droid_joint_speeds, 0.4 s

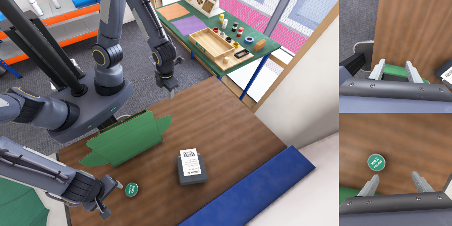R joints -8 45 -8 98 -26 36 20, 504 -182 101, 8 0 -100, 5 -100 1, 82. L joints 19 12 11 119 -30 50 -86, 365 291 203, 0 0 -100, 99 -13 0, 50. Torso joints 573. Base. Camera 715 -21 784, -38 35 -86, 72 70 -4

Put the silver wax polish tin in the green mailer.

[-0.16, 0.40, 0.15, -0.54, 0.07, 0.40, -0.08, 0.25, 0.00, 0.00, 0.00, 0.01, 0.00, 0.00, 0.00, 0.54, 0.000, 0.000, 0.000, 0.000]
